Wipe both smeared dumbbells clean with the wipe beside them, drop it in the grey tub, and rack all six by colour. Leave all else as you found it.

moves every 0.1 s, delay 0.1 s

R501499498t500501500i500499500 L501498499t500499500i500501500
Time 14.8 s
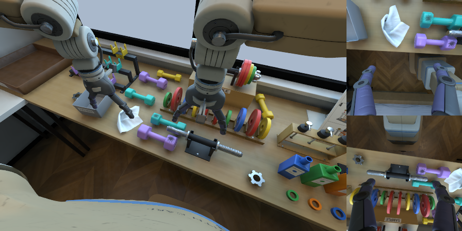C552 R516589308500600500405500530126t500426646i500574647e557510276 L443597329500600501595500470126t500575646i500426647e397508308 E518552

R508500500501499500500t500512500i500488500 L500503502500498500500t500488500i500512500
R518501502502498500500e514495499 L500511507500495500500
R531501505503498500500t500511499i500489499e524488496 L500520514500492500500t500489500i500511500
R543502508504497500500t500507499i500490499e531484493 L500528521500488500500t500493500i500511500
R550503510505496499500t500506500i500489500e535487492 L499534525501486500500t500494500i500511500e511526515
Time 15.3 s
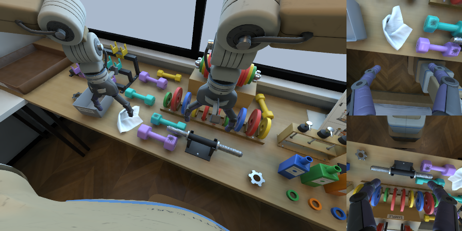C552 R525590311500600504404499528105t500439646i500560647e564507275 L442604334500600500598500479106t500561646i500439647e399511310 E518552

R551503510505496499500t500505500i500488500e536494493 L498536526501485500500t500495500i500511500e510531515
R549503509505496499500t500506500i500488500e536499493 L498534525501485500500t500494500i500511500
R549503509505496499500t500507500i500488500e536505493 L498533524501486500500t500493500i500511500
R551503510505496499500t500508500i500488500 L498528520501488500500t500492500i500511500
R551503510505496499500t500508500i500488500 L499519514501492500500t500492500i500511500
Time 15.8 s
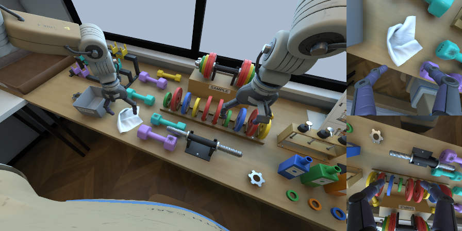C552 R552592317501599513402498520078t500449646i500543647e585504270 L441624349500600499600500506079t500551646i500456647e405525317 E518552

R551504510505496499500t500508500i500488500 L500510508501495500500t500492500i500505500
R550504510505496499500t500508500i500495500 Lt500492500i500505500
R550503510506496499500t500508500i500495500 L501499499t500493500i500504500
R551503510506496499500t500511500 Lt500495500i500501500
R551504510505496499500t500501500e521506487 Lt500491499i500515497
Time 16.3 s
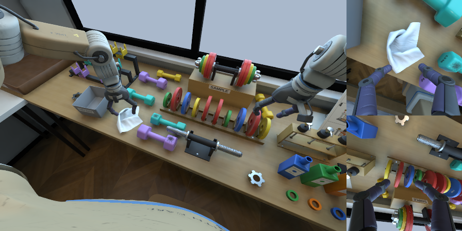C552 R580595324501597522401498512053t500461646i500531647e602508263 L440628352500600500599500512058t500540646i500465647e408529319 E518552

R550503510505496499500t500509498i500483496e518508489 Lt500495500i500502500
R550502510506496499500t500505500i500499500e520515490 Lt500491498i500513497
R550504510506496499500t500505500 Lt500499500i500495501
R550504510506496499500 Lt500501500
R548503510505496499500e510518497
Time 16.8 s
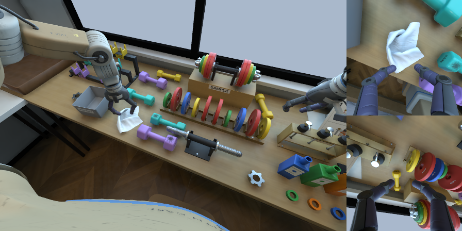C552 R608598331499595532400498503040t500470646i500527646e614514256 L440628352500600500599500512042t500531645i500473646e407529319 E518552

R548503510505496499500t500501500e507520500
R549504510505496499500
R541502508505497498500
R528501506504498498500
R516500503503499499500e497513507
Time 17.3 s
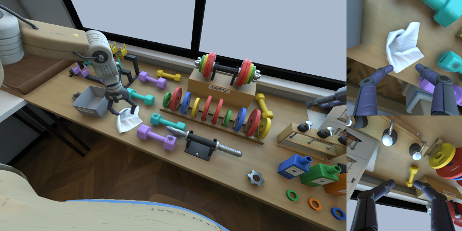C552 R632600337498592539400499496041t500471646i500529647e617522256 L440628352500600500599500512049t500533646i500468647e407529319 E518552

hold
hold
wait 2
R499498498
hold
R498498497 L499498498
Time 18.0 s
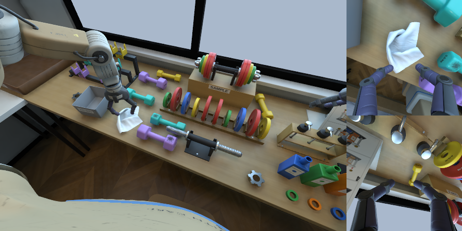C552 R635600338498591541400500496041t500471646i500529647e617525256 L440628352500600500599500512049t500533646i500468647e407529319 E518552

R498497496 L499497498
hold
hold
hold
L499507503
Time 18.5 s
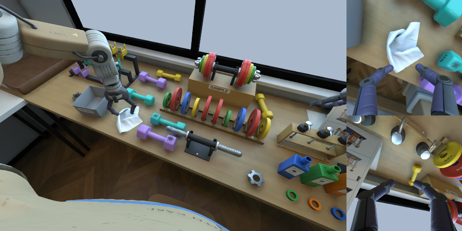C552 R635599337498591541400500496041t500471646i500529647e618524256 L440628352500600500599500512049t500533646i500468647e407529319 E518552

L497516508e507517505
L497521510e510522505
L497524509
L498521506
L498518503501500499500
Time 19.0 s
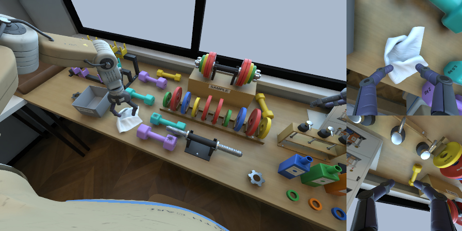C552 R635599337498591541400500496041t500471646i500529647e618524255 L439638356500600499599500512049t500533646i500468647e411536320 E518552

L498516500
L499514499
L500507499
hold
hold
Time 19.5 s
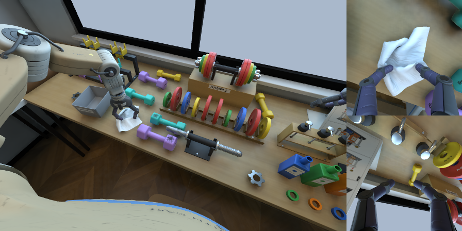C552 R635599337498591541400500496041t500471646i500529647e618524256 L439644357500600500599500512050t500533646i500467647e413541321 E518552

Lt500495500i500505500
hold
Lt500495500
Lt500495500i500505500
L499500498t500495500i500505500
Lt500495500i500505500
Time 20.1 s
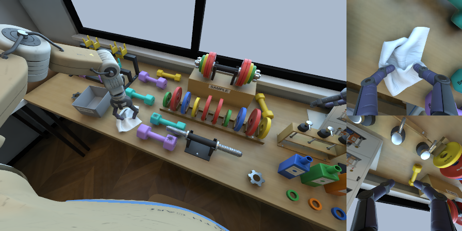C552 R635599337498591541400500496041t500471646i500529647e618524256 L439644357500600500599500512040t500528646i500471646e413541321 E518552

Lt500495500i500505500
Lt500495500i500505500
Lt500495500i500504500
Lt500496500i500504500
Lt500496500i500504500
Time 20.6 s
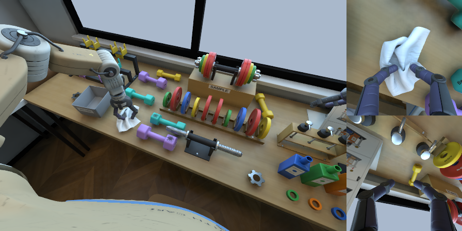C552 R635599337498591541400500496041t500471646i500529647e618524256 L439645357501600500599499512026t500520646i500478646e412541321 E518552

Lt500496500i500504500
Lt500496500i500504500
Lt500496500i500504500
Lt500496500i500504500
Lt500496500i500504500
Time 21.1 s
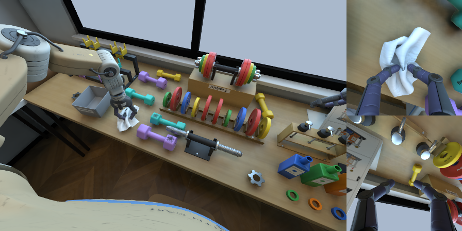C552 R635599337498591541400500496041t500471646i500529647e618524256 L439645357501600500599499512015t500514646i500483646e412541321 E518552

Lt500496501i500504501
Lt500496501i500504501
Lt500496500i500504500
Lt500495500i500506500
Lt500495500i500506500
